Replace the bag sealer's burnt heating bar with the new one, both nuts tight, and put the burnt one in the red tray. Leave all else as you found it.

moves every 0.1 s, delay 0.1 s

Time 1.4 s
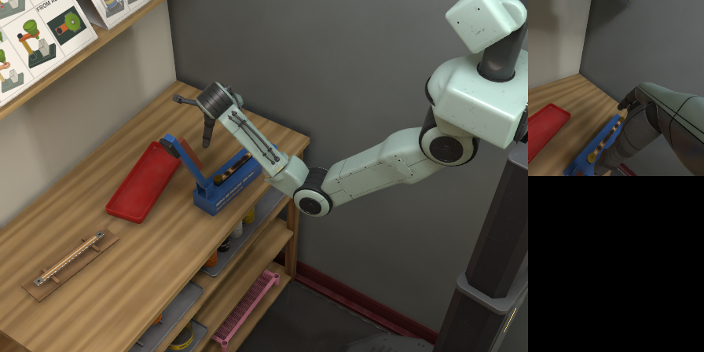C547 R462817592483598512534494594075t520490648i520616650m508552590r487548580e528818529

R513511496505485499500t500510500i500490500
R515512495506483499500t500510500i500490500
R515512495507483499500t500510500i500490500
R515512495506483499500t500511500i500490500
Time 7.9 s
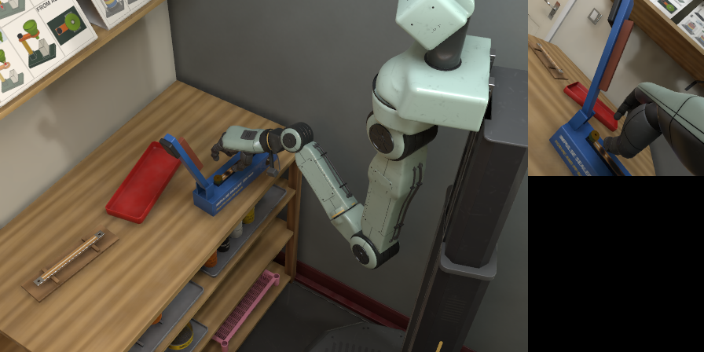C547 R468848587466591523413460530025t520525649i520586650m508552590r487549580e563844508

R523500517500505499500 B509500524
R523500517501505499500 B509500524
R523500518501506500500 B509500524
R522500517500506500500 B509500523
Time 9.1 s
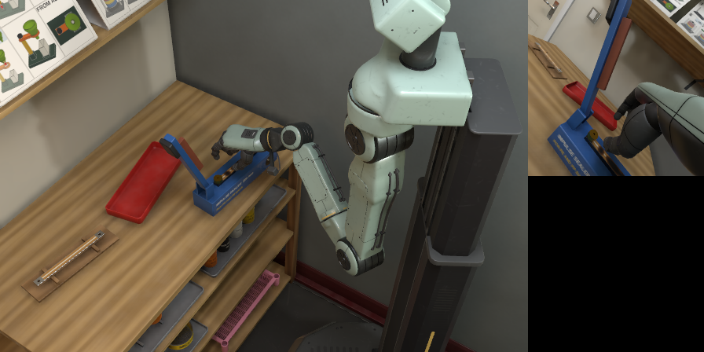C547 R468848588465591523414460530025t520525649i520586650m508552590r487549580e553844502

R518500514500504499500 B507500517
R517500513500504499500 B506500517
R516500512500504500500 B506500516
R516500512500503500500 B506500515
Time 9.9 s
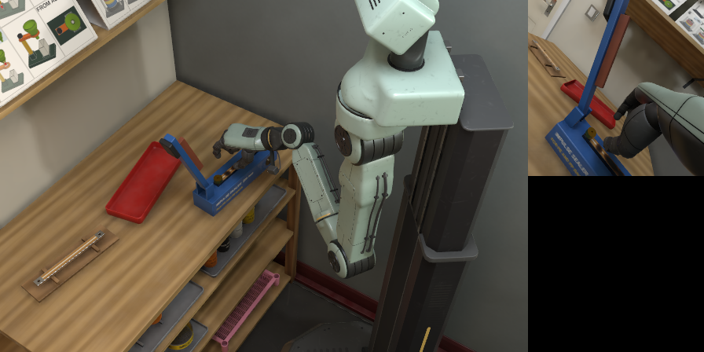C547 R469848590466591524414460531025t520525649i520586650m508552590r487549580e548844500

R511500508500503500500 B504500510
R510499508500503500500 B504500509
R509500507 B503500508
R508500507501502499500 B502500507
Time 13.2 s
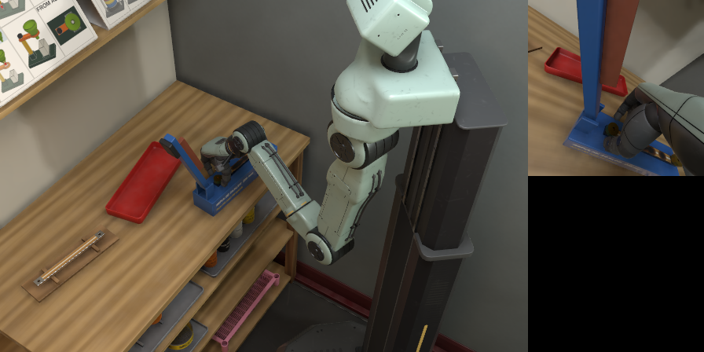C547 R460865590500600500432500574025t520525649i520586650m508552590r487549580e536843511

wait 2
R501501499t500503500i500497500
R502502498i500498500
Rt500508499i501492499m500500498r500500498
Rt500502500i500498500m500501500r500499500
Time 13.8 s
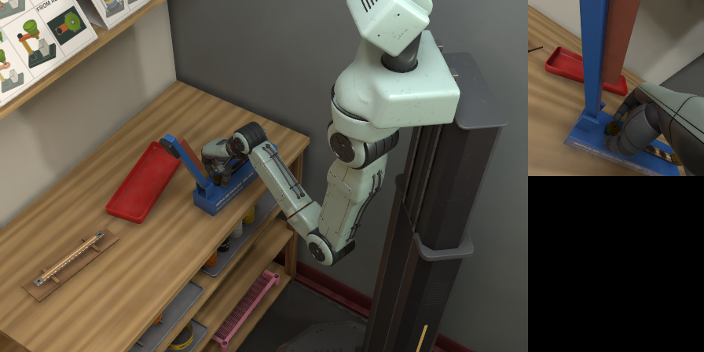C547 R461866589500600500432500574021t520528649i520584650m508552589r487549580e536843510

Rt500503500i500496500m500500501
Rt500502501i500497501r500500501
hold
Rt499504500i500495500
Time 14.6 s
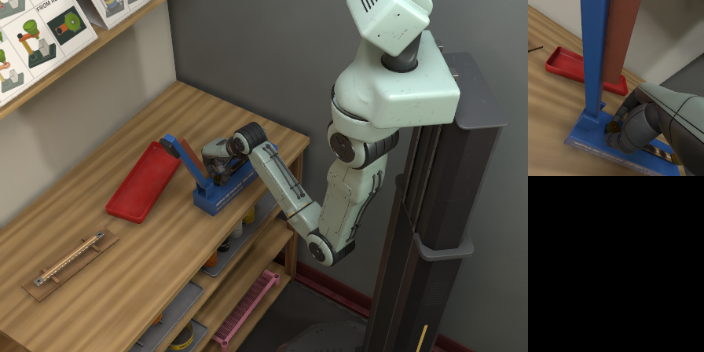C547 R461866589500600500432500574011t520534648i521576650m508552589r487549579e536843510

Rm500500496r500500496
Rt501518495m500500496r500500497
Rm500500496r500500497
Rm500500496r500501497
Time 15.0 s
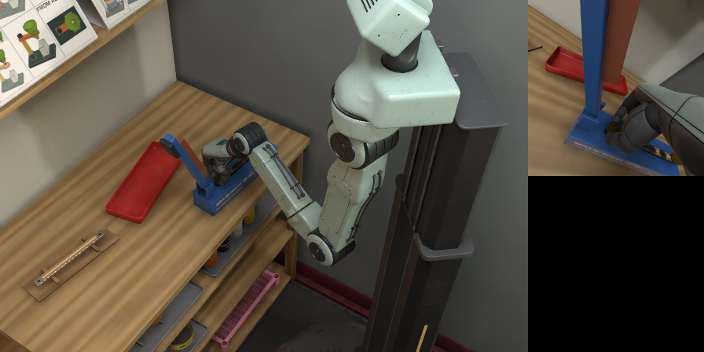C547 R461866589500600500432500574009t520535648i521575650m508552583r487549574e536843510

R500499499500498500500
R500499499500486500500t502517495m500500496r500501497
R500499499500473500500
R501499500500467500500m500501497r500501497
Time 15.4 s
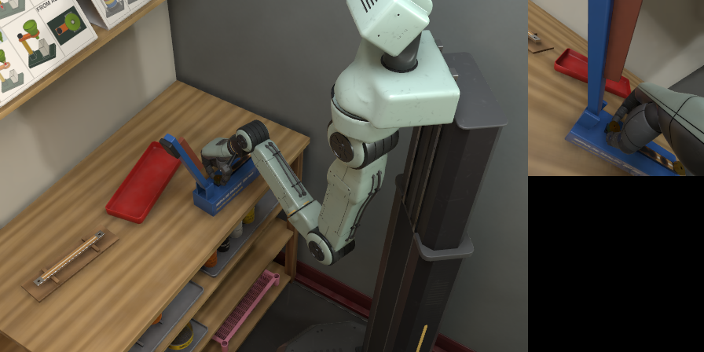C547 R461866589500600500422500563009t519536648i521575650m508552579r487550570e536843511

R500499500500465500500
R500500500499464500500
R501499500499465500500t503514496i502486495m500501499r500501499
R501499500500478500500t501506499i501494499r500501500
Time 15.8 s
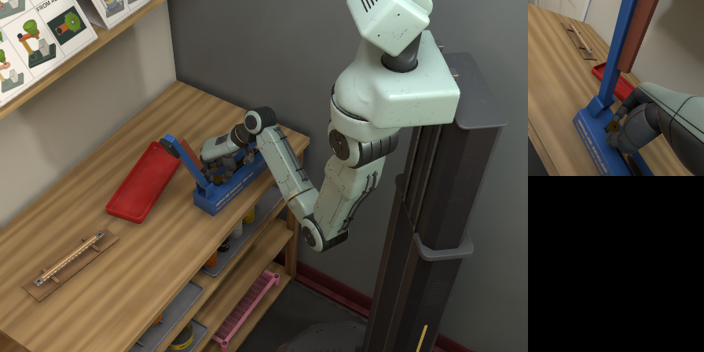C547 R461866589500600500401500514009t519536648i521575650m508553576r486551568e533841519

R502499499500494499500t500499500i500499500m500499500r500500501
R504499498499506499500i500501500m500499501r500499501
R505499498499513500500t499499500
R506500498500517500500t499498500i500499499
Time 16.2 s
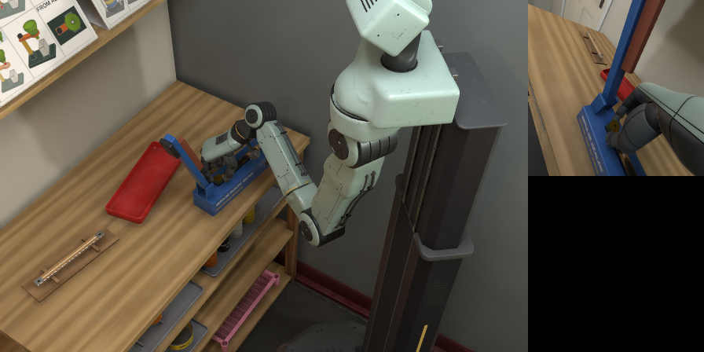C547 R462866589500600500400500507012t519535648i521580651m508552577r487551568e532840523

R506500498500517500500t500497500i500498499
R508500493500511500500t500494500i500501499m500500503r500499502
R511500486t500491500i499503498m500500507r500499506
R515500483500502499500i499501498m500500507r500498507
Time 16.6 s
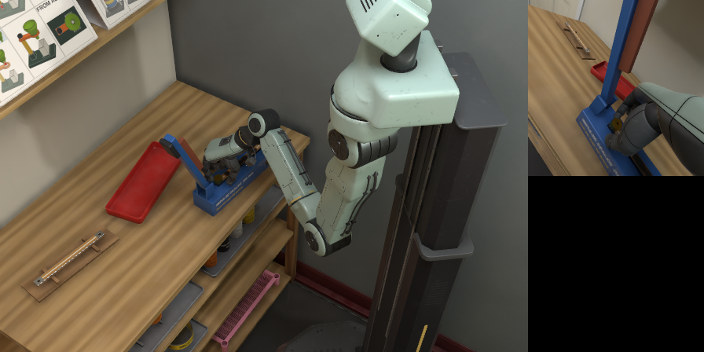C547 R464865586499600500403499526021t519530648i520589651m508552579r487550570e535842516

R519500484m500500507r500499507
R520500495i500492499m500500506r500499505
R518500507i500492499
R509500518i500497500r500500502
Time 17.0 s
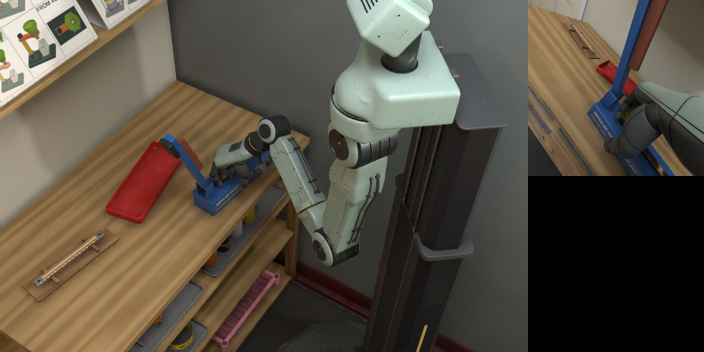C547 R471865582500600500404500527026t519525648i519588649m508552588r487548578e539843510

R500501524
R490500523i499503501
R483501518i499508502m500500501
R481501506i499510502
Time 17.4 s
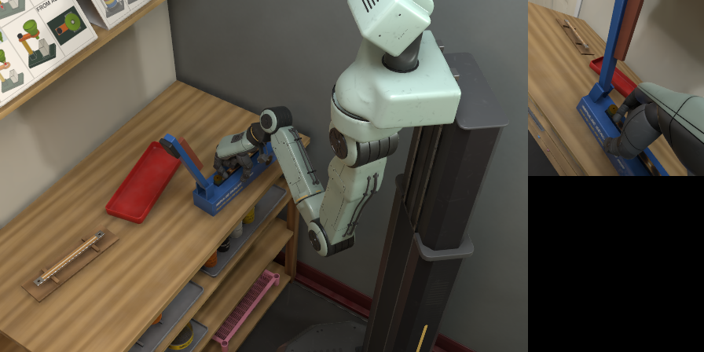C547 R471865591500600500404500527022t519524648i520580648m508552589r487548580e537842516

R482501492i499510502
R490500482501500500500
R501499476
R510500478i500498500
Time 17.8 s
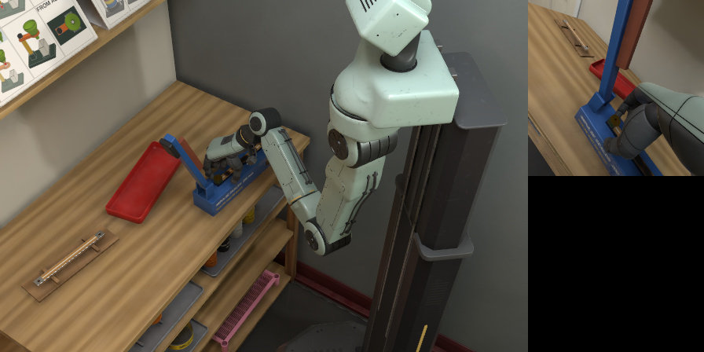C547 R465865587500600500404500527030t519525648i519594651m508552590r487548580e535842517

R516500484i500494499
R519500495i501491499
R518500507i500490499
R510500518i500494499
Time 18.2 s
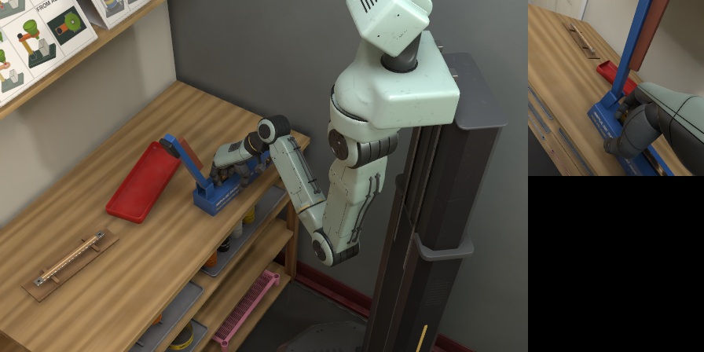C547 R471865581500600500404500526027t519524648i520590650m508552590r487548580e539843510

R500500525i499497499
R490501525
R483501519i498506501
R481501506i498510502
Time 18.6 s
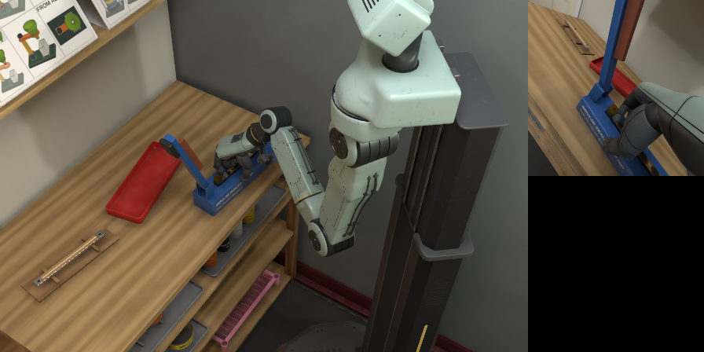C547 R471865591500600500404500527022t519524648i521578648m508552590r487548580e537842516

R483501493i498510501
R490500482i499506500
R500499475
R510499477
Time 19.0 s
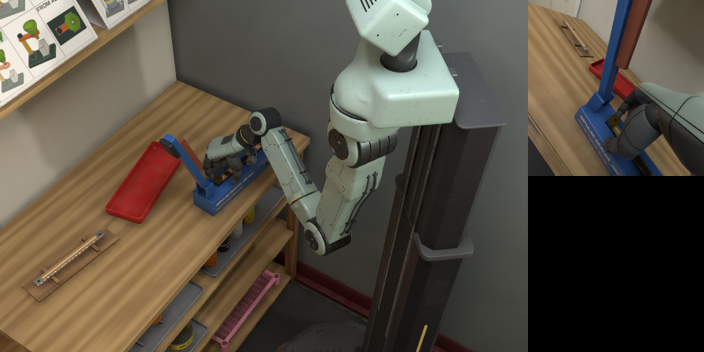C547 R465865587500600500404500527029t519525648i518594650m508552590r487548580e535842517

R517500483i500494500
R519501495i501490500
R518500508i501490500
R510500519i500494500
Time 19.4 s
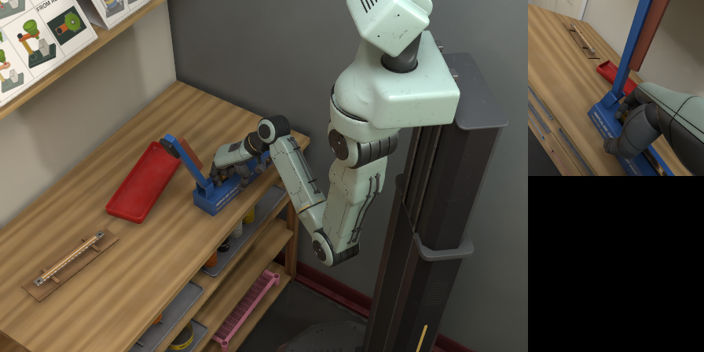C547 R471865581500600500404500526027t519524648i520589650m508552590r487548580e539843509

R500500525i499497500
R490500524
R483501518i498506500
R481501506i498509501
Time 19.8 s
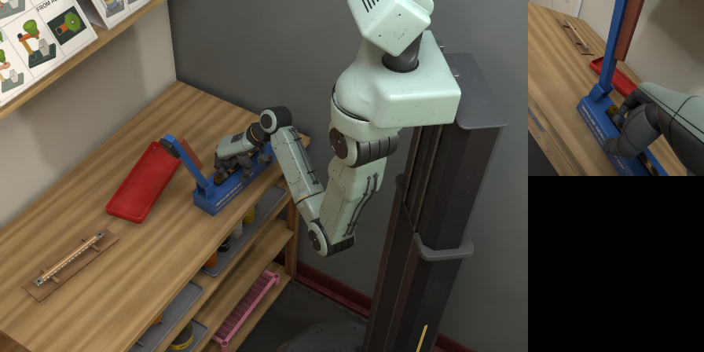C547 R471865591500600500404500527022t519524648i521578649m508552590r487548580e537842516

R483501493i498511501
R490500482i499507500
R499499474i499503500
R509500476
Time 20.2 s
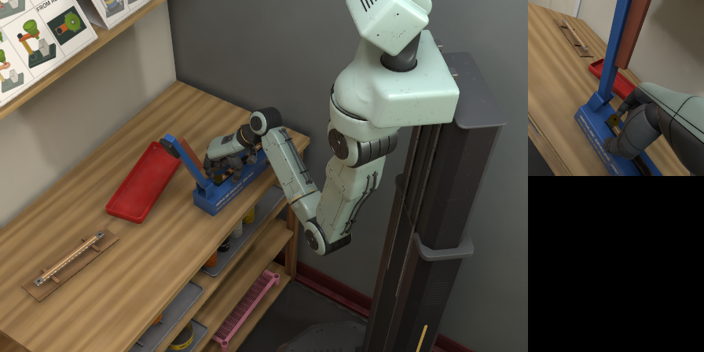C547 R465865587500600500404500527029t519525648i518594650m508552590r487548580e535842517

R517500483i500494500
R519501495i501491499
R518501508i501490499
R510500519i500494499
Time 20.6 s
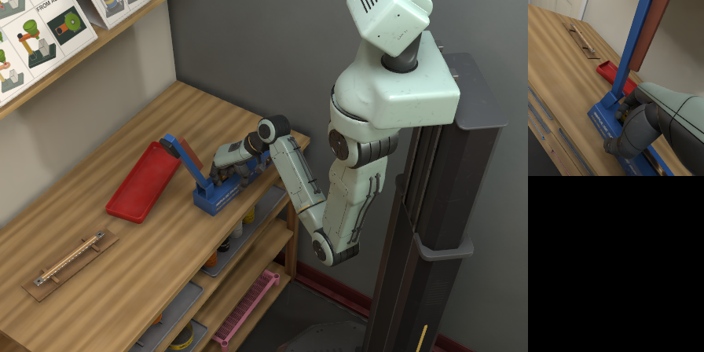C547 R471865581500600500404500526027t519524648i520589650m508552590r487548580e539843510

R500500525
R490500524i499502501
R483501519i499507501
R481501506i498510502
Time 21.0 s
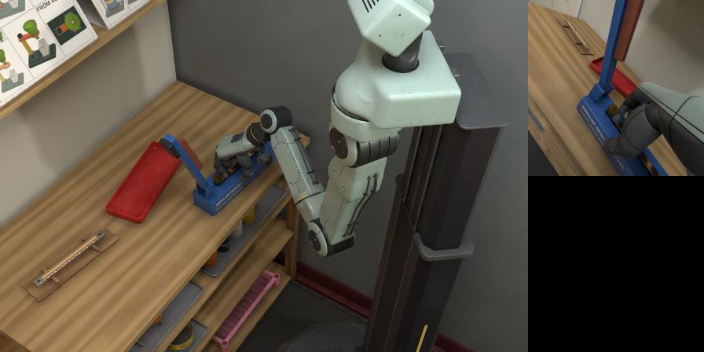C547 R471865591500600500404500527022t519524648i521578648m508552590r487548580e537842516

R482501493i498510501
R490500482i499506501
R500499475
R510499477i500498500
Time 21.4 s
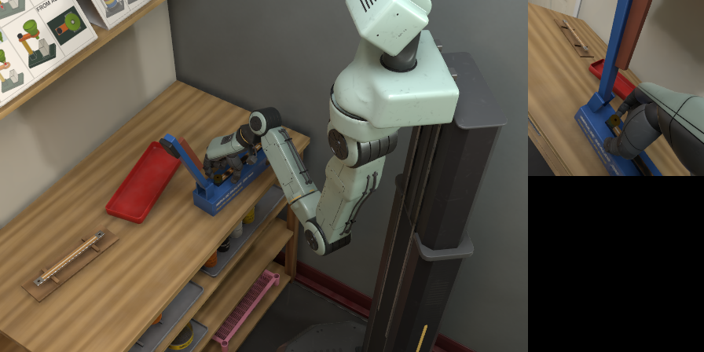C547 R465865587500600500404500527029t519525648i518594651m508552590r487548580e535842517

R517500483i501494499
R519501495i501491499
R517500508i501491499
R509500518i500495500
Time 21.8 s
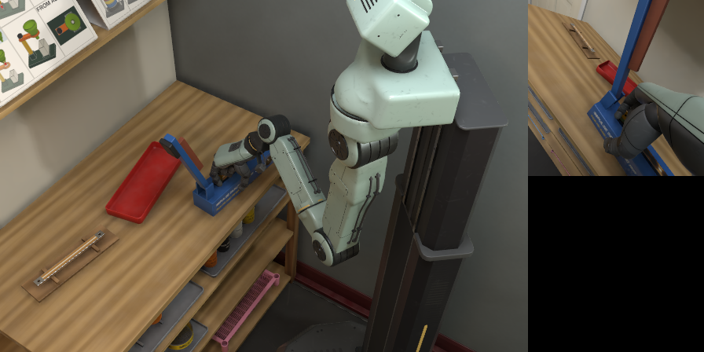C547 R471865581500600500404500527027t519524648i520589650m508552590r487548580e539843510

R501500526i499497500
R491500525
R483501519i498506501
R480501506i498509501
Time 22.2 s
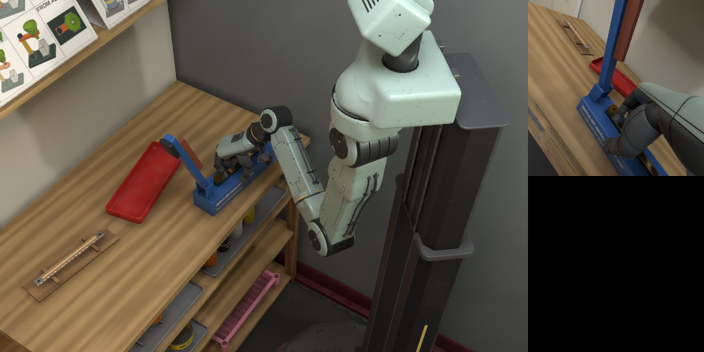C547 R471865591500600500404500527022t519524648i520579649m508552590r487548580e537842516

R482501493i498510501
R490500491i499506500
R497499495
hold
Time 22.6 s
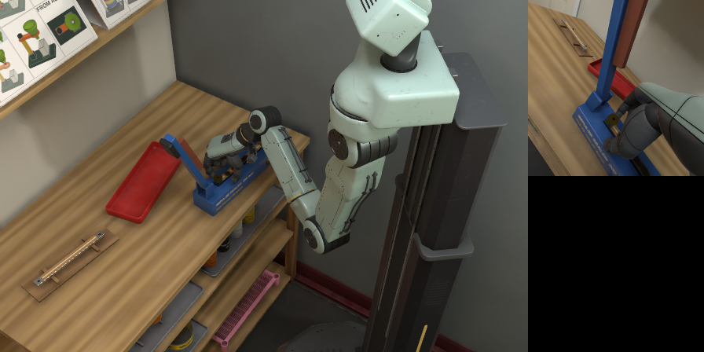C547 R465865590500600500404500527028t519525648i519591650m508552590r487548580e534842518

R500500501i500498500
hold
Ri500497500
R501500495
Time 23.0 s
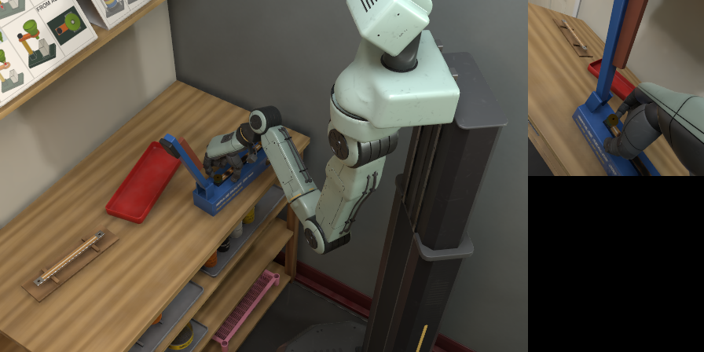C547 R465865590500600500404500527028t519524648i519590650m508552590r487548580e534842518

R502500485i501497500
R506500478i501496500
R514500479i501492499
R519500487i501489499
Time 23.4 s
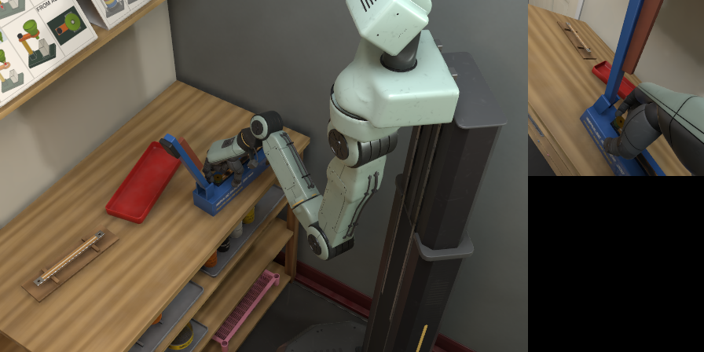C547 R466865583500600500404500527030t519524648i519595651m508552590r487548580e536842514

R519500501i501489499
R514500513i500497500
R504501521i500502500
R494500523i499503500
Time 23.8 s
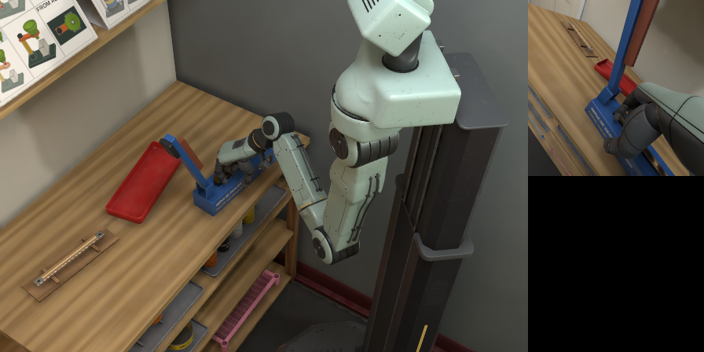C547 R473865585500600500404500527024t519524648i520583650m508552590r487548580e539843511

R486500520i498508501
R481501513i498512501
R480501499i498513502
R486501487i499508501
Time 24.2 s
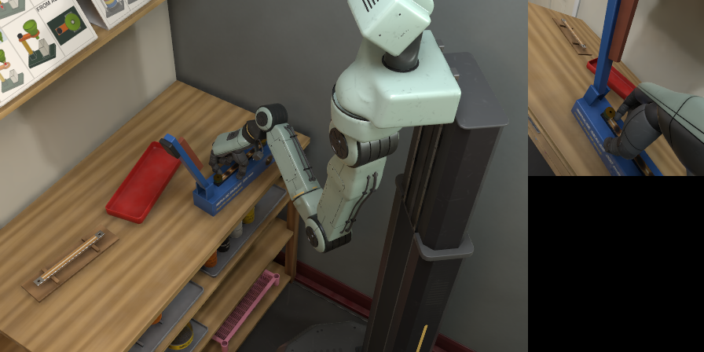C547 R468865592500600499404500527026t519525648i519588650m508552590r487548580e535842519

R496499478i500500501
R505499476i501496499
R513500480i501493499
R518501489i501490499
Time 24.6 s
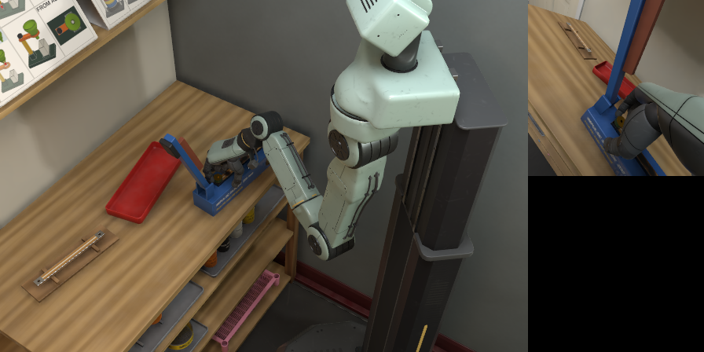C547 R466865583500600500404500527030t519524648i519595651m508552590r487548580e536842514

R519500502i501490499
R514500513i500494499
R504500521i500499500
R495500524i499502500
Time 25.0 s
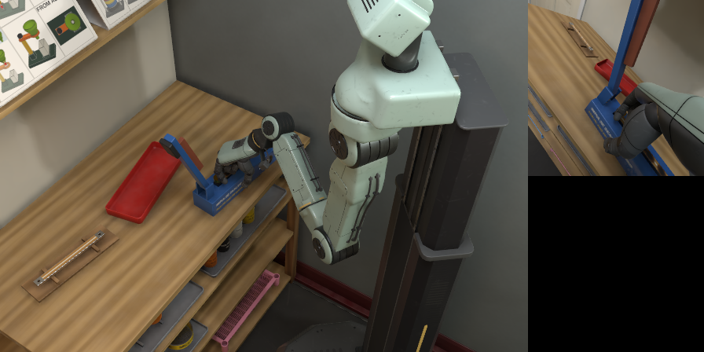C547 R473865585500600500404500527024t519524648i520582649m508552590r487548580e539843511

R486500521i498507501
R481501512i498510501
R481501498i498511502
R486501487i499508501
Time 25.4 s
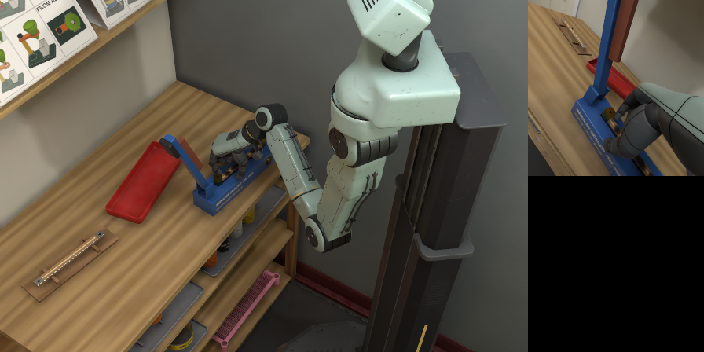C547 R468865592500600499404500527026t519525648i519587650m508552590r487548580e535842519

R495499478
R505499476i500501500
R514500480i501496500
R518501489i501492500
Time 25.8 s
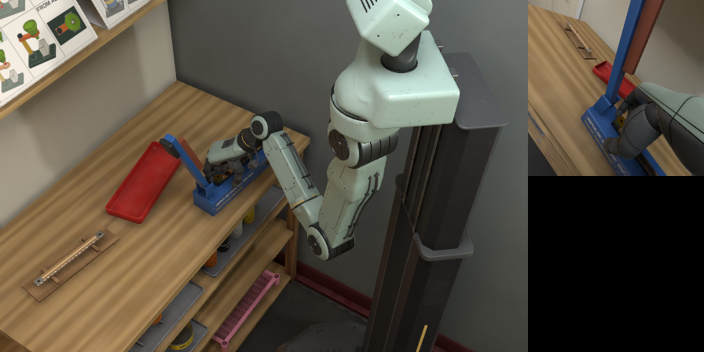C547 R466865583500600500404500527031t519524648i518597651m508552590r487548580e536842514

R518501501i501490499
R514500513i500493499
R505500523i499496499
R495500526
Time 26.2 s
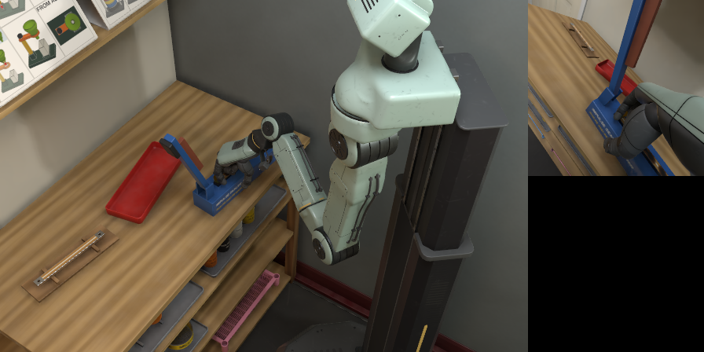C547 R473865584500600500404500526025t519524648i521584649m508552590r487548580e539843510

R486500523i498505501
R481501514i498509501
R481501499i498510501
R486500491i499506500
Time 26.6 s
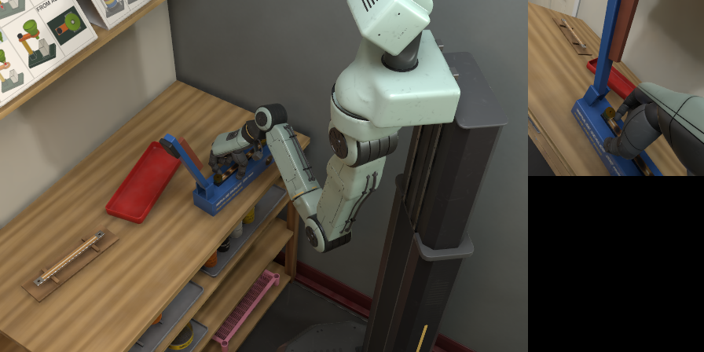C547 R467865592500600499404500527025t519525648i520586650m508552590r487548580e535842519

Ri499504500
hold
R500500501i500498500
Ri501497500
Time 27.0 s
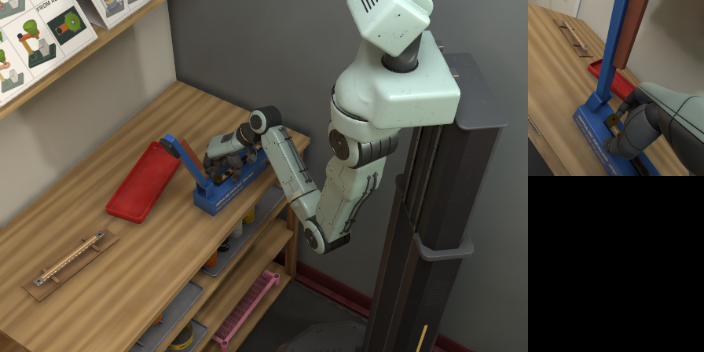C547 R465865590500600500404500527028t519524648i519591650m508552590r487548580e534842518

hold
Ri500498500
R500500499
Ri500498500
